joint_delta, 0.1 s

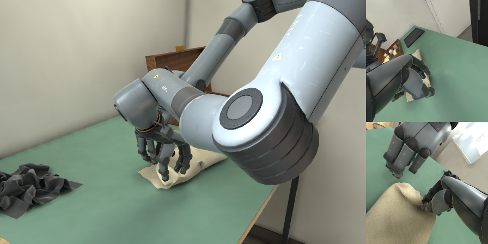R joints 77 22 -110 80 91 -13 -8, 512 104 825, -1 1 -100, 17 99 1, 0, tips 16 37 124, 24 50 125, 6 50 125, -14 43 56. L joints 7 46 -31 111 77 -73 -66, 407 166 845, -1 0 -100, 16 99 -1, 36, tips 16 -20 124, 26 -73 124, 6 -73 125, -13 -40 67. Torso joints 760. Base. Camera 43 745 1224, 48 -81 -34, -85 -52 4

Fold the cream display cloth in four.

R509505499511492499515500t505532485i499483492m500486491r500500500 Lt500500500i500500500m500500500r500500500 B500500500
